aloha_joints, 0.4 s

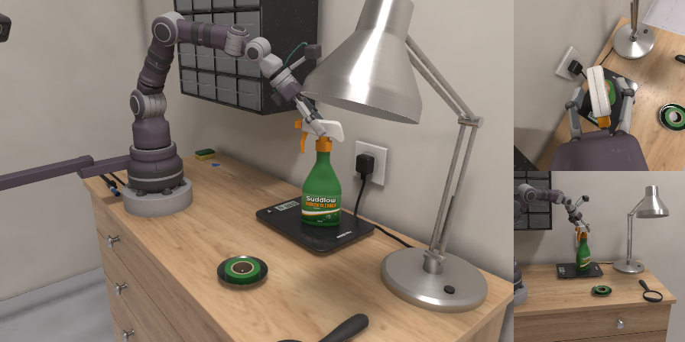R joints -7 26 29 86 4 30 -16, 347 211 951, 49 44 -75, 66 -75 0, 54. Camera 897 -348 1142, -76 55 -34, 59 80 -2
[-0.119, 0.461, 0.498, 1.493, 0.070, 0.530, -0.287, 0.59]

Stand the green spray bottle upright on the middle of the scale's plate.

[0.046, 0.213, 0.541, 1.564, -0.099, 0.699, -0.187, 0.70]
